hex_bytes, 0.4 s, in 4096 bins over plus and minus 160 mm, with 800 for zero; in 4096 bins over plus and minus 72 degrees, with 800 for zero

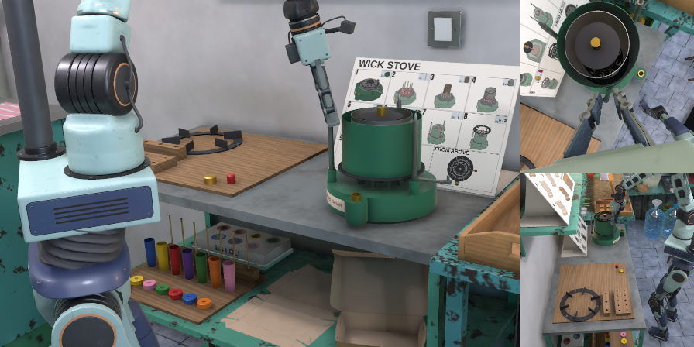R 130 340 1403, 25 97 1, 5 0 -100, 25. Base. Camera 1408, -2 31 95, 100 5 0

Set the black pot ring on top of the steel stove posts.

8BD7CD4858058027F4DA3800800800
